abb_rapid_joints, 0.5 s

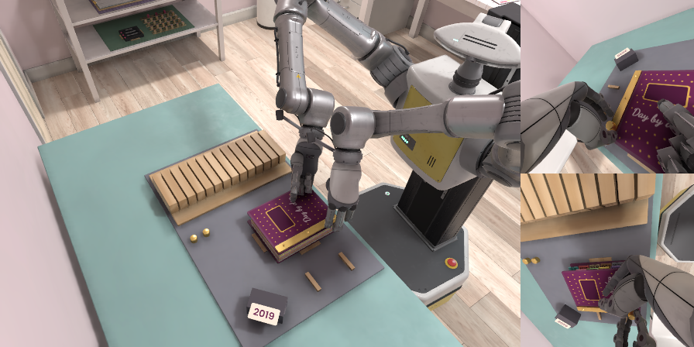R joints 125 54 -114 113 -83 23 35, 579 29 84, 62 76 -18, -12 -14 -98, 0, tips 17 39 134, 17 63 135, 7 47 80, -11 43 71. L joints 138 46 -115 129 105 -81 151, 524 118 70, 0 -1 -100, -52 -86 1, 26, tips 15 -29 134, 26 -72 135, 7 -72 135, -11 -44 71. Torso joints 419. Base. Camera 935 540 853, -30 -59 -75, -89 45 1
T_ROB_R: MoveAbsJ [125.1,54.5,-113.9,113.5,-83.2,23.5,34.7], vmax, fine, tool0;
T_ROB_R: g_MoveTo 0.0;
T_ROB_R: Set_thumb [16.6,39.0,134.1];
T_ROB_R: Set_index [17.3,63.0,135.2];
T_ROB_R: Set_middle [6.8,47.3,79.9];
T_ROB_R: Set_ring [-10.6,43.2,71.4];
T_ROB_L: MoveAbsJ [138.2,46.0,-115.4,129.0,104.8,-80.8,151.0], vmax, fine, tool0;
T_ROB_L: g_MoveTo 26.3;
T_ROB_L: Set_thumb [15.1,-29.4,134.3];
T_ROB_L: Set_index [25.8,-71.5,135.3];
T_ROB_L: Set_middle [6.9,-72.1,134.9];
T_ROB_L: Set_ring [-10.7,-43.6,71.3];
Set_torso [419.3];
Set_base [0.0,0.0,0.0];

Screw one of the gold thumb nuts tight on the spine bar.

T_ROB_R: MoveAbsJ [125.4,54.2,-114.6,113.9,-85.4,22.5,36.7], vmax, fine, tool0;
T_ROB_R: g_MoveTo 2.0;
T_ROB_R: Set_thumb [16.4,38.8,134.1];
T_ROB_R: Set_index [17.2,63.1,135.2];
T_ROB_R: Set_middle [6.3,50.6,83.4];
T_ROB_R: Set_ring [-10.6,43.3,71.1];
T_ROB_L: MoveAbsJ [141.0,32.3,-124.0,106.8,139.3,-88.0,173.0], vmax, fine, tool0;
T_ROB_L: g_MoveTo 26.7;
T_ROB_L: Set_thumb [14.9,-29.5,134.3];
T_ROB_L: Set_ring [-10.7,-43.9,70.9];
Set_base [0.0,0.1,0.0];
